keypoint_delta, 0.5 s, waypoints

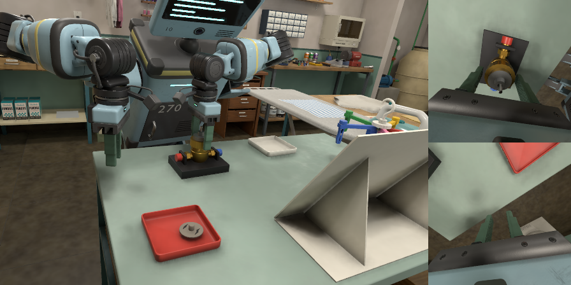R -188 292 595, -1 100 0, 5 0 -100, 30. L -6 325 814, 0 100 1, -47 0 88, 70. Base. Camera 411, 4 37 93, 100 -10 0

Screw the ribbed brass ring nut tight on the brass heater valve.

L499500500515500482487500518 B500500500
